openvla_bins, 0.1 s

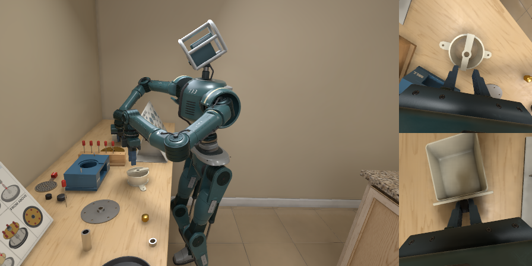R -519 44 1497, -21 72 67, 94 -3 33, 16. L -307 126 1038, -8 94 33, 51 32 -80, 33. Base. Camera 606, 8 -94 -33

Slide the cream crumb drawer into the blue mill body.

128 126 127 128 128 128 0 128 128 128 128 128 128 77 128 128 128
